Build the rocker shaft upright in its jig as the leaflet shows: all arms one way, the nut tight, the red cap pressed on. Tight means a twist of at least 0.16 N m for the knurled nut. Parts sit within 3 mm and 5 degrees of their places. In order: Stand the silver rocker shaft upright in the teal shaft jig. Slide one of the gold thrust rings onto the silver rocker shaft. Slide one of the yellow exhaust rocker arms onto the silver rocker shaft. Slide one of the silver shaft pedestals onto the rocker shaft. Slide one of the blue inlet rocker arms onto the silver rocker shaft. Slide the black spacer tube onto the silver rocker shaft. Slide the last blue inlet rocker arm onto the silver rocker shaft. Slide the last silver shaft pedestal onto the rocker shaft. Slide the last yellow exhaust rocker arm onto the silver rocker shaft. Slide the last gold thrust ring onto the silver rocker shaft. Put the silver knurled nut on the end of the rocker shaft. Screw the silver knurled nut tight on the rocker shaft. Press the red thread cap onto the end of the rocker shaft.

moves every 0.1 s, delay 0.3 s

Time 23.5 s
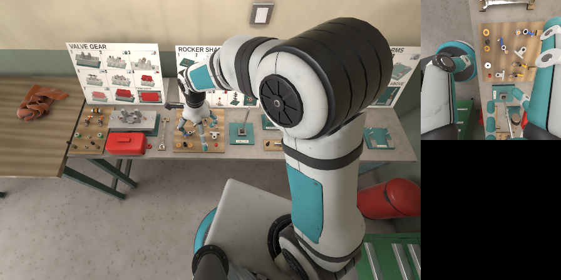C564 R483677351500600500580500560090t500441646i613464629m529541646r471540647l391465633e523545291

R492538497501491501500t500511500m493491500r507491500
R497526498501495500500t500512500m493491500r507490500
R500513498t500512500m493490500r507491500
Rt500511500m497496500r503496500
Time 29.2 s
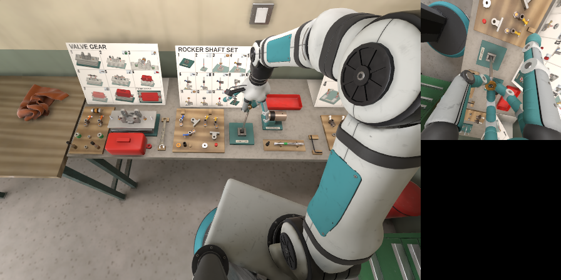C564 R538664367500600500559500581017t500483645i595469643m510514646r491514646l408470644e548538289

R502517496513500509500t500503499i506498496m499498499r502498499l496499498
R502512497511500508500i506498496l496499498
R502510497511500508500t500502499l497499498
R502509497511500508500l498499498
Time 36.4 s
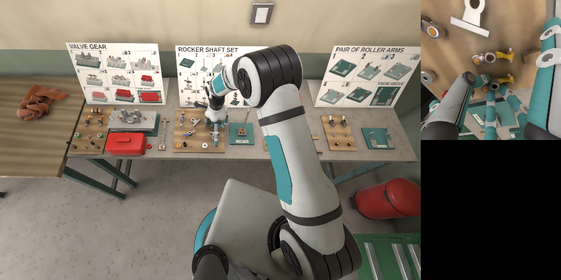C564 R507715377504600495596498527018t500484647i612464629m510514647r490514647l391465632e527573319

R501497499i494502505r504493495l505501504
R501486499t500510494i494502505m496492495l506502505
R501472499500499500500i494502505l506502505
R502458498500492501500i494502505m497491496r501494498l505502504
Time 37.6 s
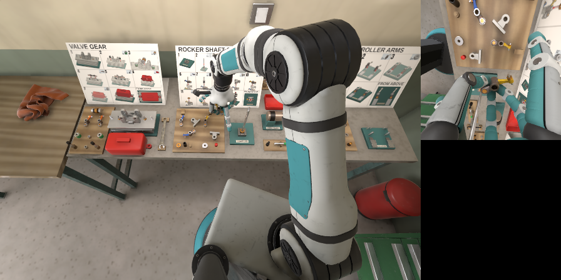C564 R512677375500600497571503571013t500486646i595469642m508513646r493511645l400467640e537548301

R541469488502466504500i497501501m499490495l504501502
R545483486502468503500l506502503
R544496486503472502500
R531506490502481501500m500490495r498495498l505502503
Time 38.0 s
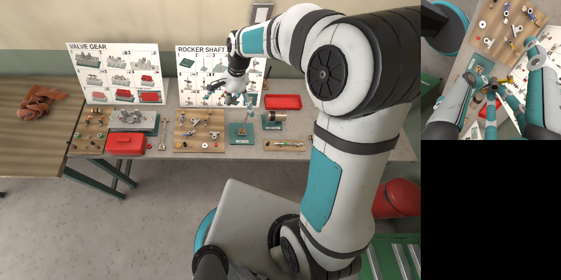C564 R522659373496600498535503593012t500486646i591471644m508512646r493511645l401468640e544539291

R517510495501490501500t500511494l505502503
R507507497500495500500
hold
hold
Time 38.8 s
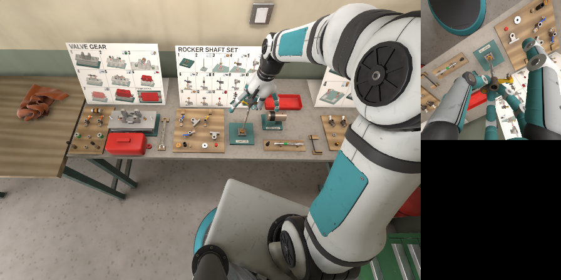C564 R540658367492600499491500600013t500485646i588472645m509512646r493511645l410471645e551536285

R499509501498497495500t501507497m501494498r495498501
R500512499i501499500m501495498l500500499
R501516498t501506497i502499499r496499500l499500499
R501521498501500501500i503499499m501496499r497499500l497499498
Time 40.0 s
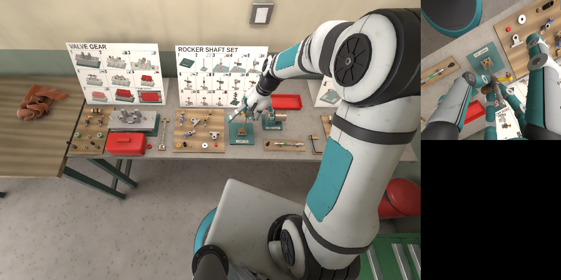C564 R540679368476597500487497599016t500485646i596469642m510513647r489513647l404469642e556544299

R501530499501500505500r501497499
R501531499
R500528499
R501524498i501500499m498496498
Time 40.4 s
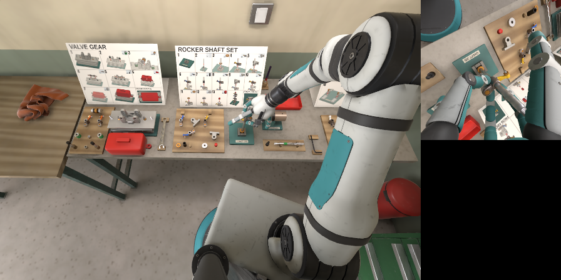C564 R540689368457590504488490599017t500486646i598468640m510513647r489513647l402468641e561550305

R501519498
R501514499t500502499m498497498r501498499
R500506499t500501500i500500501m500499500r500499500
Rt500499500m501500500r500501500
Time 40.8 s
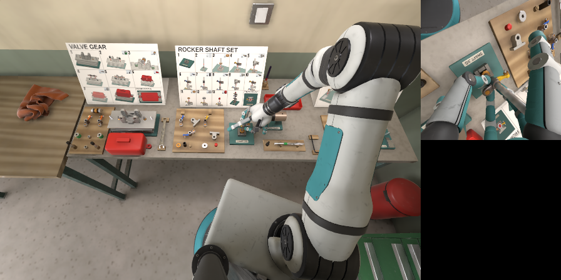C564 R541703367456590504488490599016t500486646i598468640m510514647r489513647l401468640e562559314

Ri499500501m501501500r499501500
Ri499500500
Rt500499500i499500500m501501500r499501500
Rt500497500i498500501m502503500r498502500
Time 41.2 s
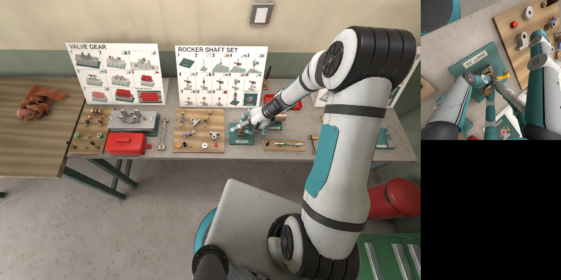C564 R541705368456590504488490599018t500484646i600467640m511514647r489514647l401468640e562560315

Rt500496500i498501501r498503500
Ri507498495l497499498
Rt500498500i514496490l492497494
Rt500498500i516495488l489496492
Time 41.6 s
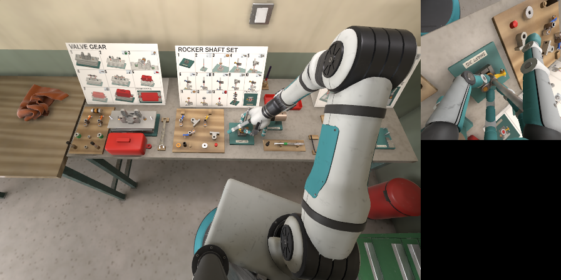C564 R541705368456590504488490599022t500482646i594469644m512516647r488515647l401468640e562560315

R501497499t500498500i512496491m500501500r500501499l490496492
R501486499t500497501i508497494m501502500r500502500l493498494
R500472499i512496489r500502500l496499496
R500461498t500498500i511497491
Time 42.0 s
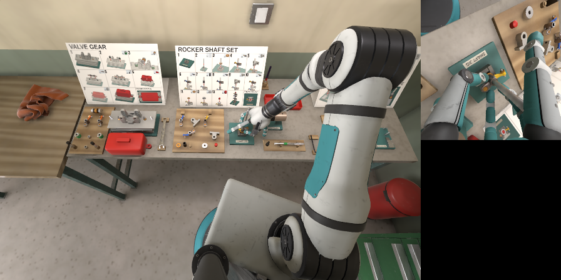C564 R541705368456590504488490599027t500480646i600468640m513517647r486517647l395466636e562560315

R501455498i507498493
R500452499500500496500i504499496
R499452499499500490500
R498451499497500483500
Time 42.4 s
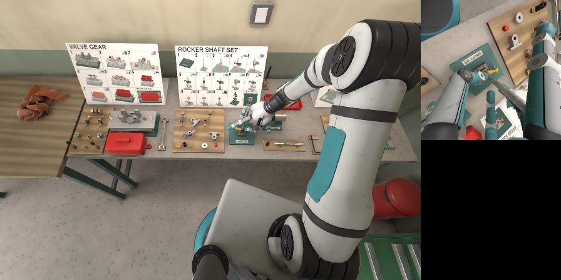C564 R541692367456590505488489599031t500477647i610464632m514519647r487519647l388464630e561550306

R498452499497499478500t500501501m500499500
R494453499498497476500t500501501
R488458498498493478500t500501500
R471474493500481486500
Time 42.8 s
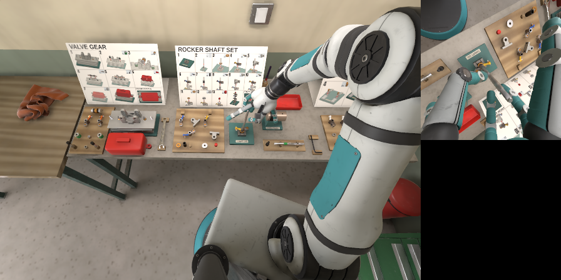C564 R540674367470595503487493599031t500476646i612464629m514519647r487519647l387464629e556541294

R454493489501469495500
R449511487500462499500
R453524488500459500500
R462536490500458500500
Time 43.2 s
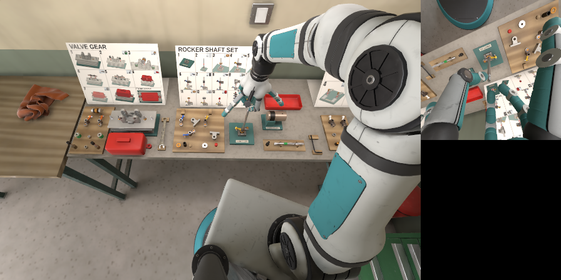C564 R532657366499600501465499594030t500477647i612464629m514518647r487519647l387464629e546535283

R471546492500459500500
R478551494500459501500
R483552495500459501500
R488552495500460501500
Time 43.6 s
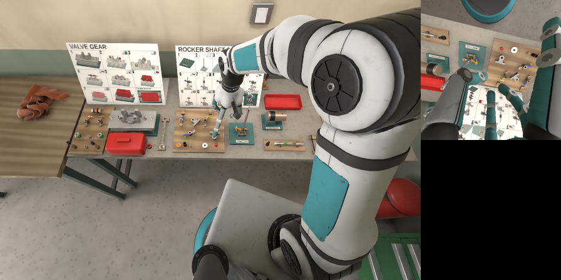C564 R512670361501600500416500555030t500477647i612464629m514518647r487519647l387464629e537541291

R491549496501463501500
R495540498501475501500
R498528498501487500500
R500514498501495500500
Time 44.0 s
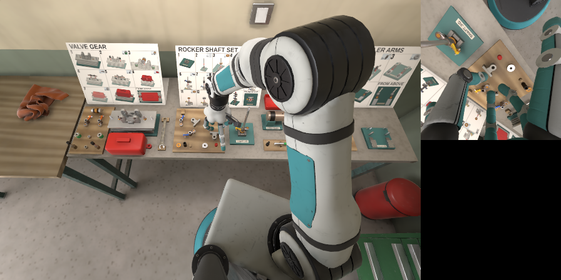C564 R505694359500600499400500496030t500477647i612464629m514518647r487519647l387464629e529552303

hold
hold
hold
hold
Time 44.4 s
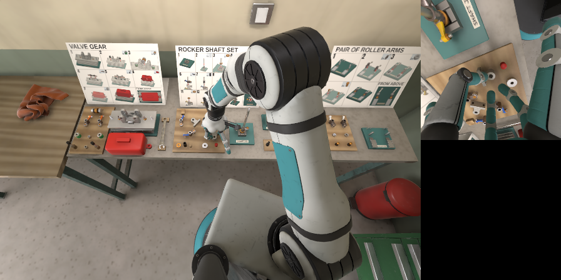C564 R504704359500600500403500477030t500477647i612464629m514518647r487519647l387464629e527557307

R500510499
R500521499
R500524499
R500520498t500502500m498499500r501498500
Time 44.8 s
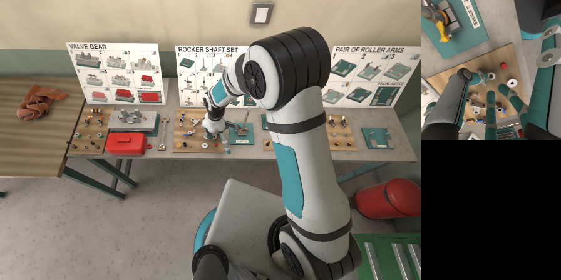C564 R504705359500600501403500477030t500477647i612464629m514518647r487519647l387464629e527557307

R501511498t500505500m496496500r503495500
R501503499
Rt500505500m497495500r504495500
R500500499t500502499m499498499r502498499
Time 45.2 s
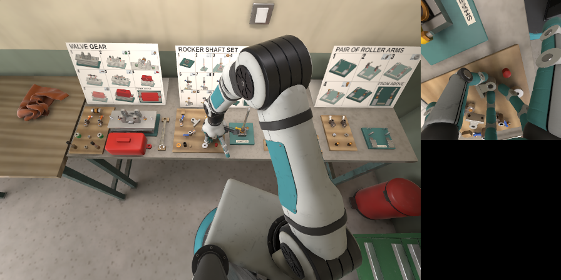C564 R504715359500600500403500477029t500478647i612464629m513518647r487518647l387464629e525563312

R500500499t500505497i498501502m497496497r503495497l502500502
Rt500509495i495502505m495493495r505493495l505501504
Rt500510495i494502505m494493496r505492495l506502505
R501497499t500510495i494502505l506502505
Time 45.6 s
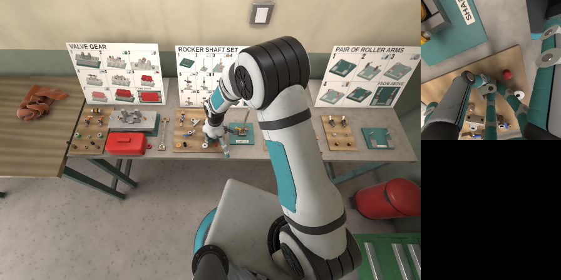C564 R504715359500600500403500477019t500482647i612464629m510514647r490514647l387464629e525564312

R501486499i494502505l506502505
R501472499i494502505l506502505
R502458499i494502504r506493495l506502504
R504449499499500500500i494502504l506502504
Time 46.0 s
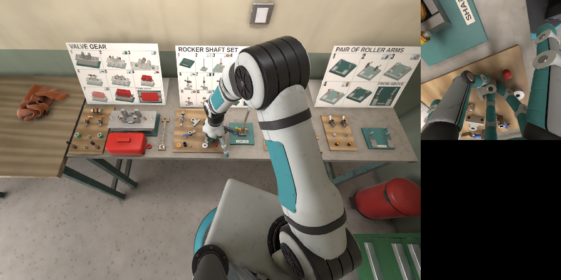C564 R504713359500600500403500477016t500484646i606466635m509513646r490513646l394466635e525562311

R507445500i493502504l506502504
R509445501i493502504l507502504
R512445502i493502504m496493496r505493496l507502504
R515446502i494502503l506502503
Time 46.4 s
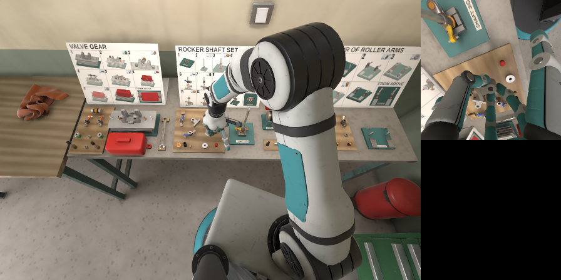C564 R505695359500600500403500477016t500484646i599468640m509513646r491513646l400468639e529553304

R519447503500499500500l506502503
R524450504
R533458506i498501501
R541469509
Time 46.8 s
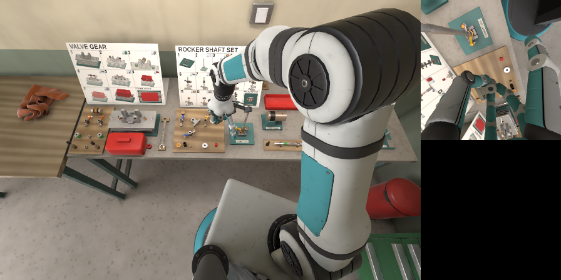C564 R512668361499600500403500477016t500484646i591471644m510513646r491513646l409470644e539539288

R545484510
R544497509
R532506506
R518510502
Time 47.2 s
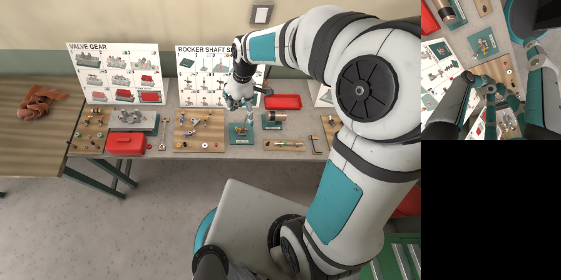C564 R529655365499600500403499477016t500484646i590471645m510513646r491513646l411471645e546535283

R507507500
hold
hold
hold
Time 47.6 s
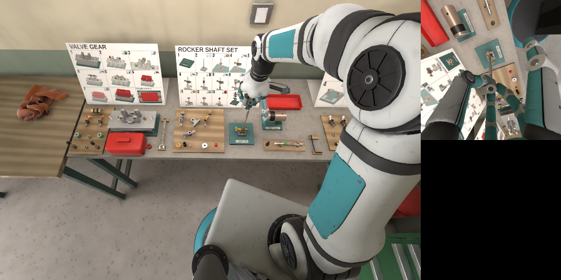C564 R538658367499600500403499477016t500484646i590471645m510513646r491513646l411471645e549536285

hold
R501505498500500501500t500507496m496495496r504494496
R501511499500499502500t500506497m496496497r503495497
R501515499t500505498m497497498r502496498
R501517499t500504498i500499500l499500500
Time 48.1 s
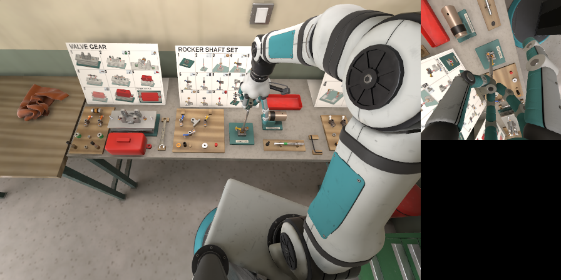C564 R538659367500600500403500477016t500484646i590471645m510513646r491513646l411471645e549536286

R500520498t500504498i502499499m498498498r502497498l498499499
R500523499498500500500i503499498m498498499l496499498
R501523500490500501500t500504498i505499498m499498499l495499497
R501521502482500502500i505498497l495498497
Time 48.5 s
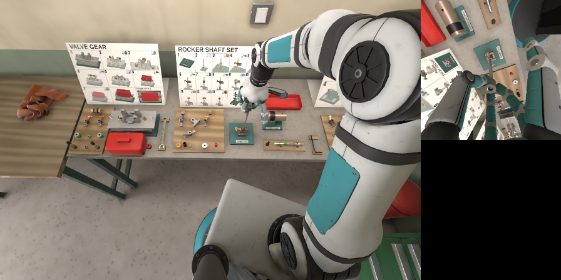C564 R538666367498600500403498476017t500483646i590471645m509513646r490513646l411471645e549538290

R501519503478500502500t500503499i504498498r502497499l496498498
R501518502477500502500i503499498l496499498
R501519502478500502500i503499498
R501521502480500501500l498500499
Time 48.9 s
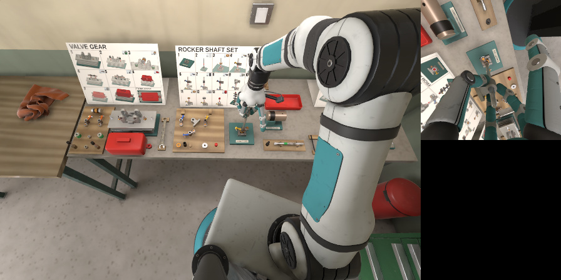C564 R538675367497599485403493476018t500483646i594470643m510514646r490514646l406470643e548546301

R501526500487500501500l498499499
R500531498i502500499m497497498
R500529498t500502499r501498499l499499499
R500526498500500500500i502499499l499499499
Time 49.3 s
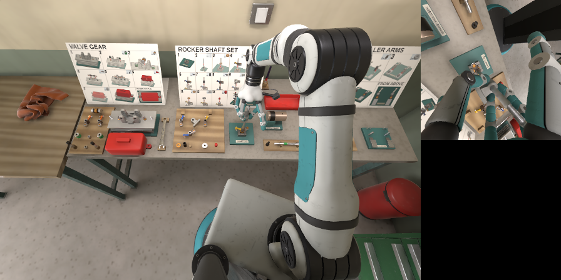C564 R538684368495588453403484480018t500483646i597468641m510514647r490514647l403469641e548564318

R501521499i502499499m498498499l498499499
R501515499
Rt500501500i499500500m499499500r500499500l501500500
R500500499t500499500i498501501m500500499r499500500l502501501
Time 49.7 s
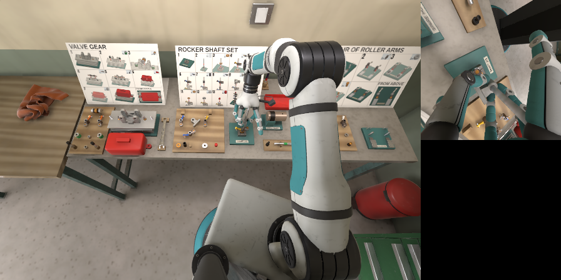C564 R538698367495585448403482481019t500483646i600468639m510514647r490514647l401467640e547576325

Rr499501500
Rt500499500m501501500
Rt500499500m501501500r499501500
Rt500497500m502503500r498503500
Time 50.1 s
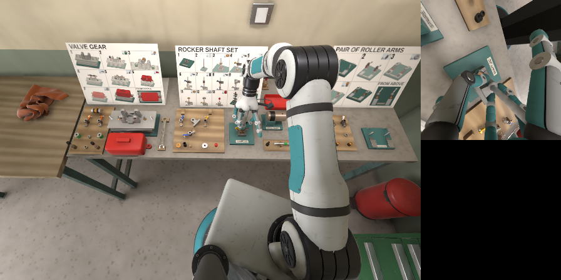C564 R538701368495586449403483481020t500482647i599468640m511515647r489515647l401468640e547577326

Rt500495500m502503500r497504500
Ri501500499l499500500
Rt500498500i503499498l498499499
Rl497499498
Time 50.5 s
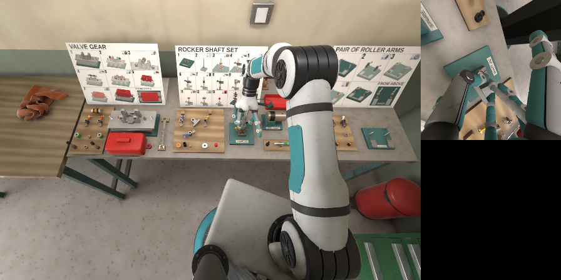C564 R538701368495586449403482481023t500480647i599468640m512516647r489516647l401468640e547577326

R501497499t500499500i507497495m501502500r499501500l493498495
R501486499i508497494m502502500r499501500l491497493
R501472498t500498500i508497493l491497493
R501461498501500500500t500499500i507498494m501501500
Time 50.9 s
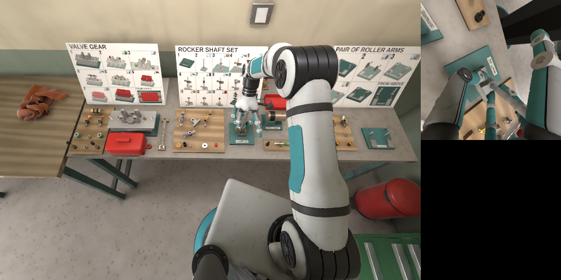C564 R538701368494586449403482481031t500477647i601467638m513518647r486519647l399467639e547577326

R500455499503500500500l496499496
R500453498509500499500
R501454497517500498500i502499499l497499497
R501456496521500498500l496499496
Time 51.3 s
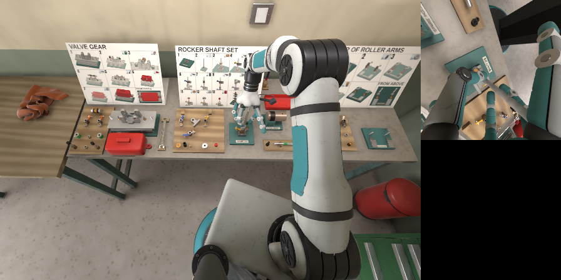C564 R538688367494586450403483481034t500475647i610464631m515520647r485520647l390464632e548566319

R500458496523500497500l496499496
R494462497523502497500t500503500m498497500r502497500l497499497
R481468497519505498500t500503499i499501501m498498499r502497499l498499498
R467478497513509498500t500501500i500501500m499499500r501498500
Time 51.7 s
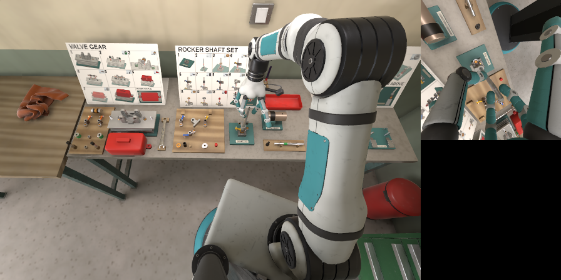C564 R538669368497597475403491478034t500475647i613463629m515520647r485520647l390464632e548544299

R453489498506513499500t500501499m499499499r501498499
R445498498502516500500t500504499i497501502m498497499r502497499l500500499
R443504497500517500500t500501500i500499499m499500500r501499500l498499498
R445510496500518501500t500502499i498500502m499498499r502498499l499500499
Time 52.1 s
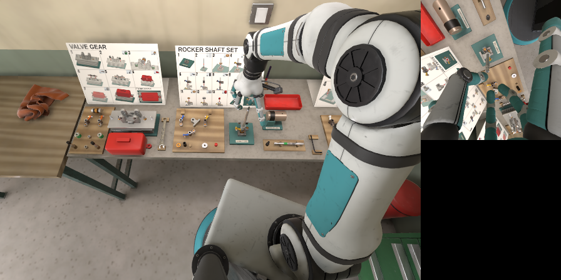C564 R527657368500600500401500487029t500477646i612464630m513518646r487518647l390464632e544536286

R449519497500521501500t500499501i502499498m500501501r499501501l496499496
R454529497500523501500r499501500
R459538498501524501500
R465543498501525502500l498499498
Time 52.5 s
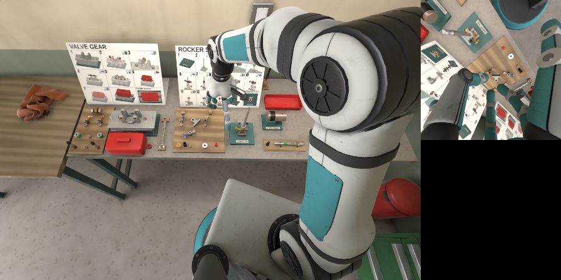C564 R505659367500600501401500510025t500479646i611464630m512517646r488516646l391464632e537539288

R471547498501527502500
R477550498500528502500
R482552498500528502500l496499496
R488547498501524501500
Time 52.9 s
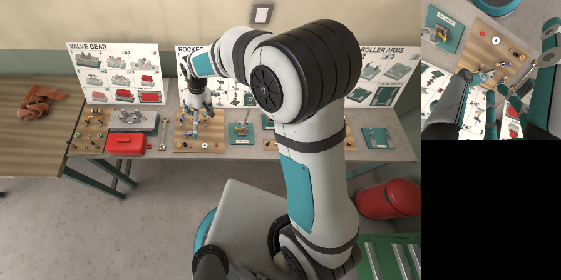C564 R486675366500600501411499545027t500479647i612463629m512518647r487517646l391465633e526548297

R494536498501516501500
R498523499501508501500l498499498
R501510499
R501501499
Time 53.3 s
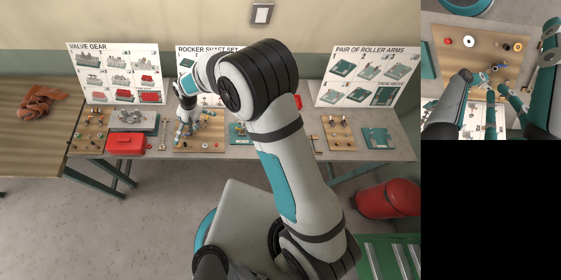C564 R477699366499600502438498579027t500479647i612463629m512518647r487517646l391465632e515563306

Rl496499496
hold
hold
R501510499500501500500l498499498
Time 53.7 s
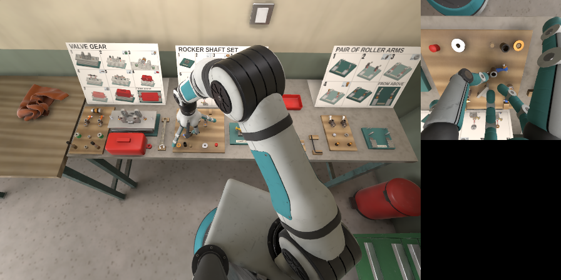C564 R477704366499600502442497581027t500479647i612463629m512518647r487517646l391464633e515565307

R501520499
R500523499500501500500
R500520499500501501500t500502500m499498500r501499500l496499496
R501512499t500505500m497495500r503497500
R501504499t500505500
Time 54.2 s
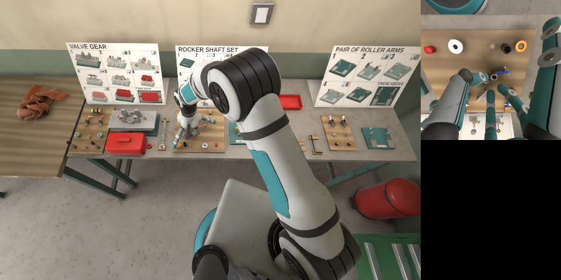C564 R477710366499600502443498582027t500479647i612463629m512518647r487517646l391464633e513570310

Rt500505500m497495500r503496500
Rt500505500m497495500r503496500
R501500499t500501500r503496500
Rt500502498m498498498r501499499
